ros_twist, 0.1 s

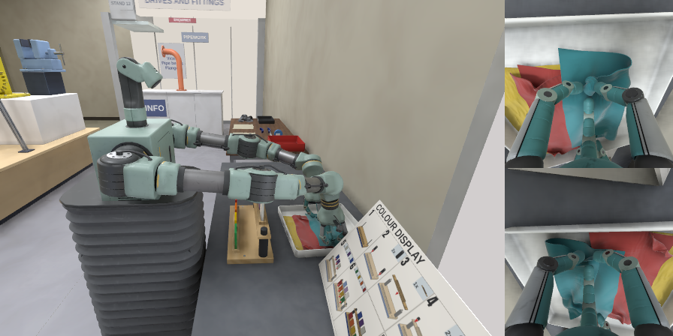R 704 -103 32, 18 -1 -98, -83 54 -16, 16, tips 0 -16 147, 14 8 147, -14 8 147. L 703 59 37, 21 -1 -98, 87 46 18, 21, tips 0 18 147, 16 -9 147, -17 -10 147. Base. Camera 331 -830 617, 9 93 -37, 100 -9 1

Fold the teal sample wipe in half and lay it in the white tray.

right_twist: {linear: {x: -0.002, y: -0.008, z: -0.003}, angular: {x: 0.00, y: 0.00, z: 0.00}}
right_gripper: {position: 0.006}
right_thumb: {thumb_x: 0.000, thumb_y: 0.017, thumb_z: 0.000}
right_index: {index_x: -0.015, index_y: -0.009, index_z: 0.000}
right_middle: {middle_x: 0.012, middle_y: -0.007, middle_z: 0.000}
left_twist: {linear: {x: 0.004, y: 0.004, z: -0.015}, angular: {x: 0.00, y: 0.00, z: 0.00}}
left_gripper: {position: 0.012}
left_thumb: {thumb_x: 0.000, thumb_y: -0.015, thumb_z: 0.000}
left_index: {index_x: -0.012, index_y: 0.007, index_z: 0.000}
left_middle: {middle_x: 0.012, middle_y: 0.016, middle_z: 0.000}
cmd_vel: {linear: {x: 0.000, y: 0.000}, angular: {z: 0.00}}
